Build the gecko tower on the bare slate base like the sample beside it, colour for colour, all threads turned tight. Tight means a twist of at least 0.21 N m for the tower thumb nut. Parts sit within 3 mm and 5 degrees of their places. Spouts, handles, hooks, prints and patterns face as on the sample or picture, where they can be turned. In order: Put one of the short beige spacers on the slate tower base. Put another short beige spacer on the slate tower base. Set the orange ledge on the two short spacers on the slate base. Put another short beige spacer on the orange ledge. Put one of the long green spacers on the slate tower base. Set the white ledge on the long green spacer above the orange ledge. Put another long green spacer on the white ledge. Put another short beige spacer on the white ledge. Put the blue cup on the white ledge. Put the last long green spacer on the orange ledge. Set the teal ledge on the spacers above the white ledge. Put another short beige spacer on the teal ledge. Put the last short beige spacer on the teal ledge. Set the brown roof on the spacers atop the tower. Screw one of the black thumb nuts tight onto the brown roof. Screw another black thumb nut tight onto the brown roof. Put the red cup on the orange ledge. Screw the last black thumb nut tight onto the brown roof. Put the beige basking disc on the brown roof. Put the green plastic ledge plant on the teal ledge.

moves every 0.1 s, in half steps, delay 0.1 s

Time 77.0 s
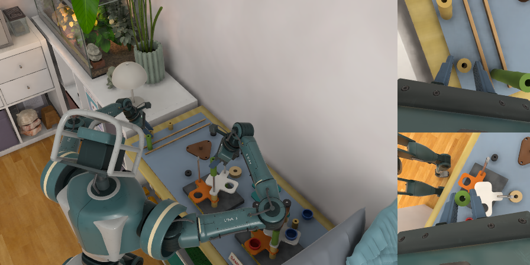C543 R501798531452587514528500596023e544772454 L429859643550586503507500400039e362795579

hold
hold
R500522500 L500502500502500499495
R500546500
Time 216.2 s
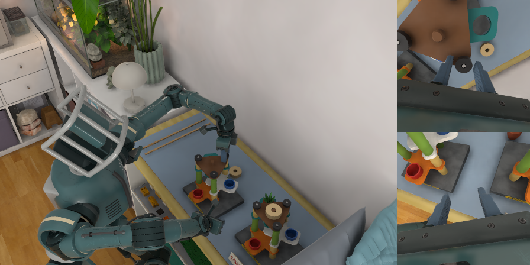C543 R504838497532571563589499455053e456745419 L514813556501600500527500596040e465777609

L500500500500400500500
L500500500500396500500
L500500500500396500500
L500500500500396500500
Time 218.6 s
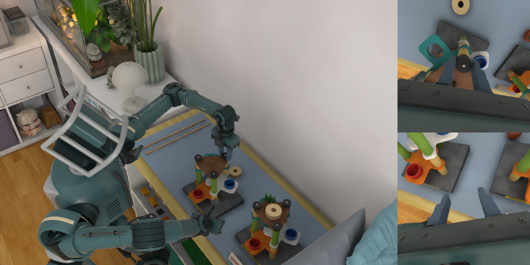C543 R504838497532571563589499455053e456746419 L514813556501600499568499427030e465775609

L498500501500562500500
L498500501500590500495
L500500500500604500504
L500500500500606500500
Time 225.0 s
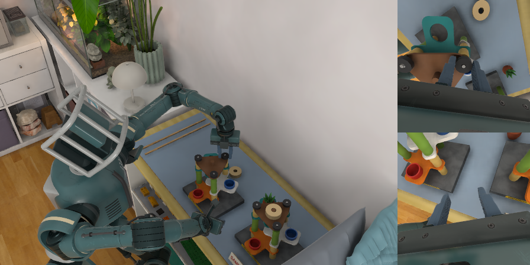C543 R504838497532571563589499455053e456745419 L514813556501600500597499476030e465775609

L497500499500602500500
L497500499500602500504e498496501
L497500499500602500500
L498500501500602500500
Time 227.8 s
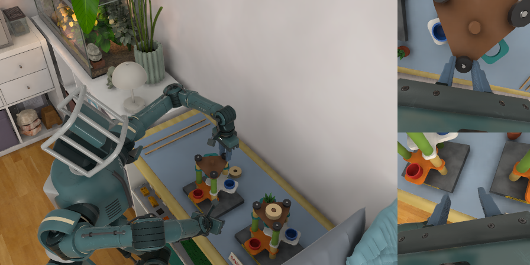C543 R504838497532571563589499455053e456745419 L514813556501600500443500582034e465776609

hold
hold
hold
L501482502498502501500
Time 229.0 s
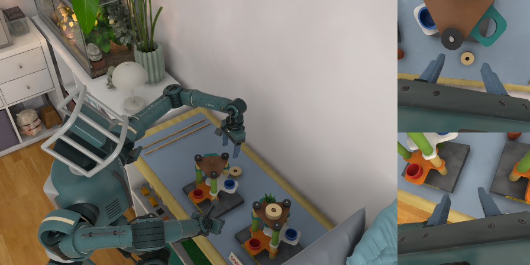C543 R504838497532571563589499455053e456745419 L520818567490599494453501588070e464777610

L516590533495510510500
L514590529496508508500
L516588528498506505500
L516582526
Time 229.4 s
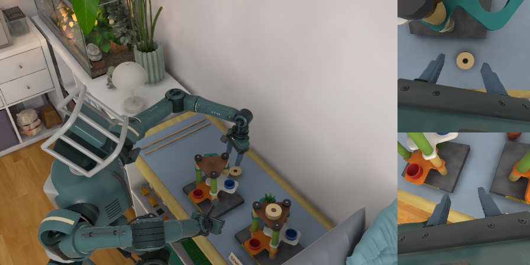C543 R504838497532571563589499455053e456745419 L524837574482598491459501591070e465783609

L512576523e506514494
L510564518
L507550513
L503530508
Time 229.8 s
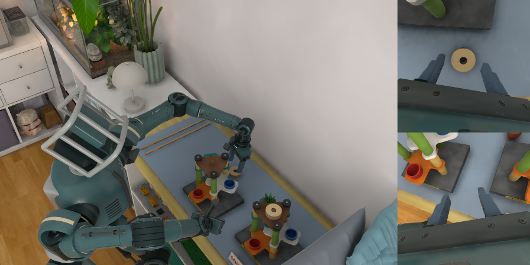C543 R504838497532571563589499455053e456745420 L527852578482598491460501592070e467787607

L501510502
hold
hold
hold
L500514500
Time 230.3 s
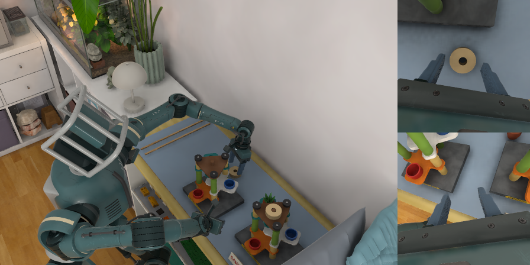C543 R504838497532571563589499455053e456745420 L527855579482598491460501591070e467788606

L500530500
L500538500
L500534500500500500496
L502520499
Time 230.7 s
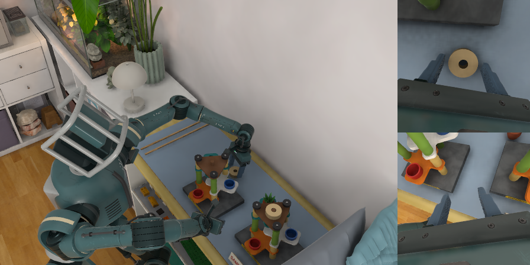C543 R504838497532571563589499455053e456745420 L527861579482598491460501591070e468790606

L500508500500500500496
L500502500
L500500500500500500496
hold
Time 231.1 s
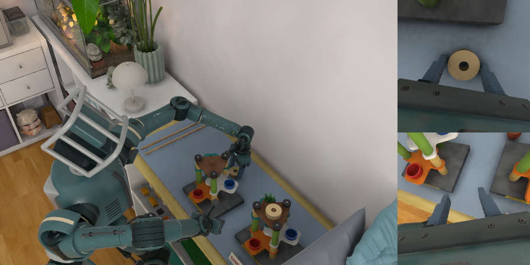C543 R504838497532571563589499455053e456745420 L527863579482598491460501591059e468791605

L500500500500500500496
hold
L500500500500500500496
L500496500
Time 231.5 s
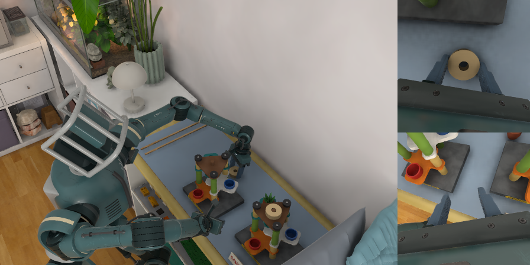C543 R504838497532571563589499455053e456745420 L527863579482598491460501591055e468791605

L500474500
L496446501500500500506
L482424509500498500500
L463412515500496500500
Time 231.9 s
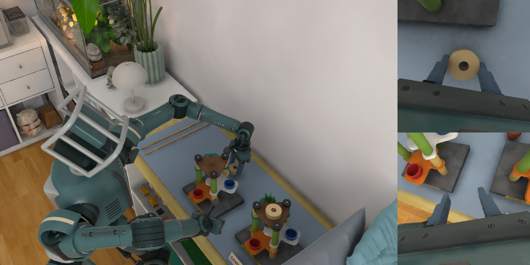C543 R504838497532571563589499455053e456745420 L526855579482598491459501591054e467789606

L445414524500494500500
L431422528
L425428528499494503500
L422430525499494503500
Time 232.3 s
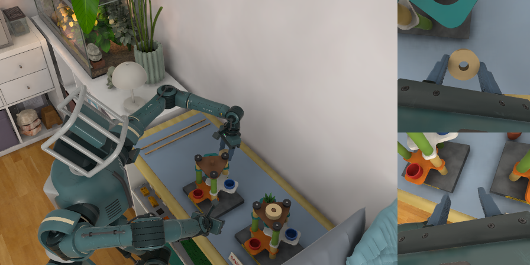C543 R504838497532571563589499455053e456745420 L514838584483598491456501590054e456782615

L426428513499494503500
L437424495501494502500
L452422466501494502500
L469422443
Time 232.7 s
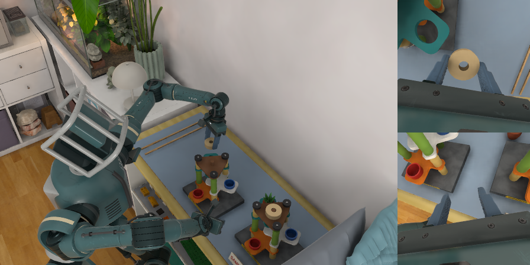C543 R504838497532571563589499455053e456745420 L499822585483598490452500588054e442779622

L488428424498496501500
L501436413498494501500
L510444407501494502500e568488465
L516450406500494500500e574480457
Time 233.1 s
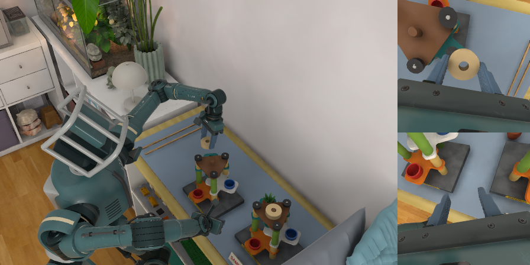C543 R504838497532571563589499455053e456745420 L497807569483598489449501586054e448778619

L519462402500494500500
L516478406498494501500
L511510435
L506536468
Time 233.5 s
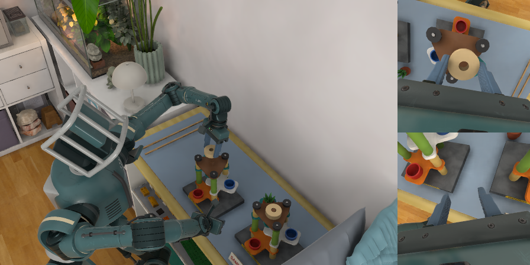C543 R504838497532571563589499455053e456745419 L500801549483598489445500584054e464774610

L501532491500498500500
hold
hold
L501500502
hold
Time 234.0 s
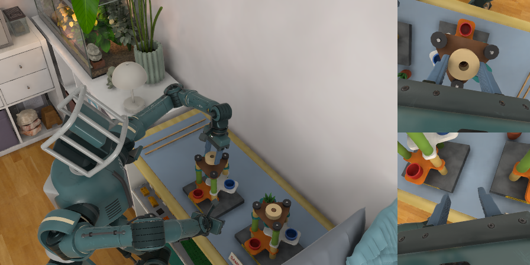C543 R504838497532571563589499455053e456745419 L501806547483598489445500583054e466776608

hold
L500504500
L500508500
L500512500
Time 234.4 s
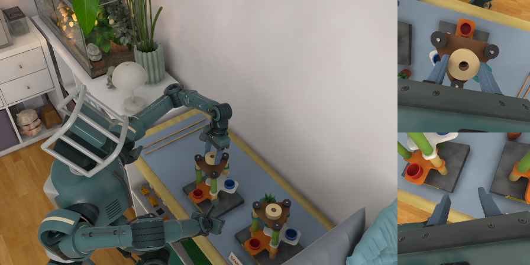C543 R504838497532571563589499455053e456745419 L501806547483598489445500583054e466776608

L500514500
L500514500
L500512500
L500510500
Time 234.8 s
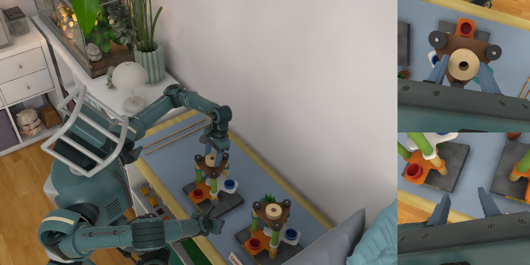C543 R504838497532571563589499455053e456745419 L501809547483598489445500583054e465777609

L500512500
L500514500
L500512500
L500508500
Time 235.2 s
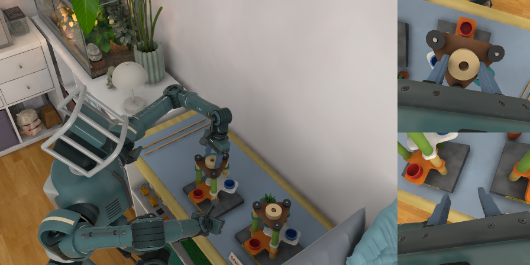C543 R504838497532571563589499455053e456745419 L501812547483598489445500583054e465778609

hold
hold
L500502500500500500511
hold
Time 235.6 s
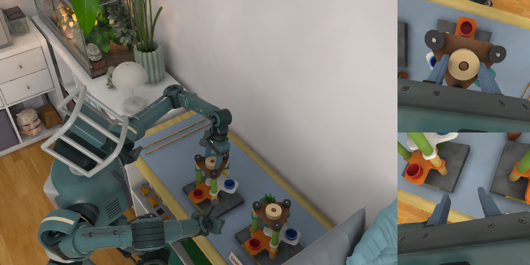C543 R504838497532571563589499455053e456745419 L501813547483598489445500583054e465778609

hold
hold
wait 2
L504482499500498500500
L509464497498492501500
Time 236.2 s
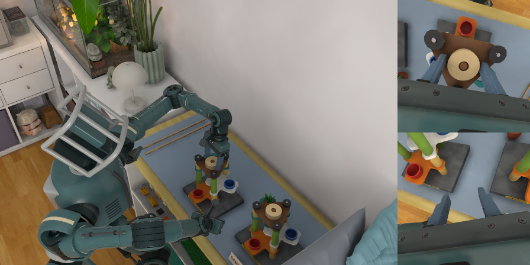C543 R504838497532571563589499455053e456745419 L501813547483598489445500583065e465778609

L524458490498480501500
L541464484499470503496
L552470480497464503500
L557480480497462503500
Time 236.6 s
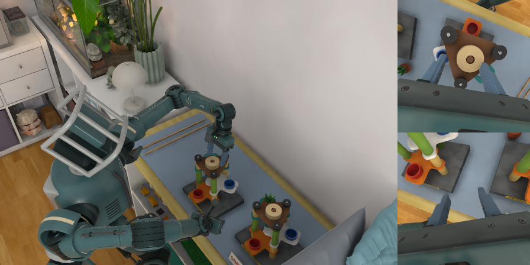C543 R504838497532571563589499455053e456745419 L506805545484598485434501575061e468776606

L557496480497462503500
L558508478496462501500
L558520478496462501500e518498479
L557526480496462501500
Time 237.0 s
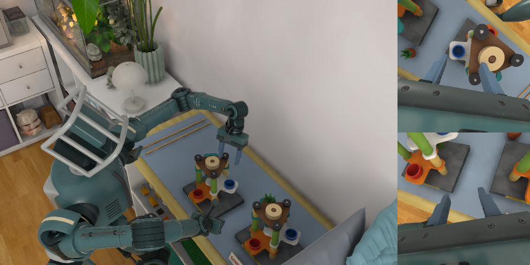C543 R504838497532571563589499455053e456745419 L518803541487597478416501553061e474775600

L555530481496462501500
L553534481496464501500
L551536482496464499500
L549538483496462499500
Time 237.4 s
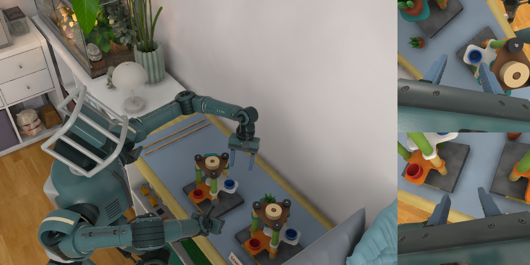C543 R504838497532571563589499455053e456745420 L530809536492596472404500528061e478776596

L549538483496462499500
L549538483496462499500
L549540483496462499500
L549540483496462499500
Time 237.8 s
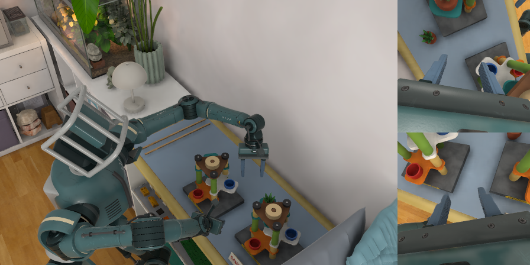C543 R504838497532571563589499455053e456745420 L541817533500595468400500500061e481779592

L549540483497462497500
L547540483497462497500
L547540483495464498500
L547542483495464498500
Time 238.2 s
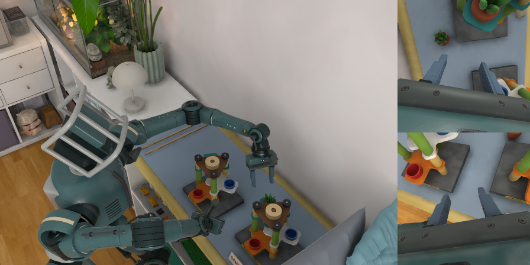C543 R504838497532571563589499455053e456745420 L551826529510594466404501472061e483783587

L547542483497462497500
L547542483497462497500
L547542483497462497500
L545542484497464497500
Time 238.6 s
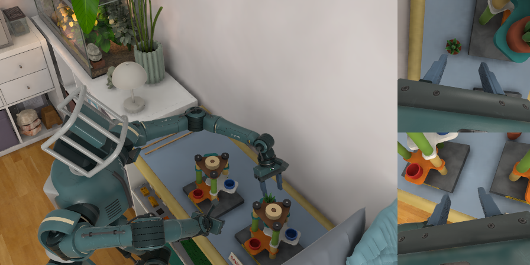C543 R504838497532571563589499455053e456745420 L562835525521592468415500447061e486786581

L538542489497468497500
L529538492497474497500
L517524494499484498500
hold
